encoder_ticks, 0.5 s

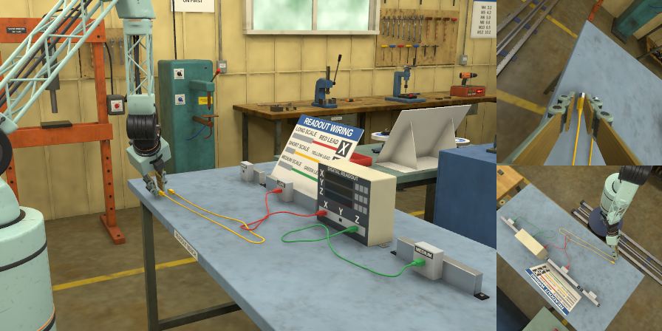R joints 56 40 141 -44 -40 -43, 512 -450 37, 62 -13 -77, 35 -83 42, 20. Torso joints 143. Base. Camera -1244 -380 537, 95 -22 -24, -23 -97 -1
2687,2505,3651,1552,1591,1558,20,143,0,0,2048

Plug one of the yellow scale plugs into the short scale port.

2693,2509,3628,1518,1607,1594,17,143,0,0,2048
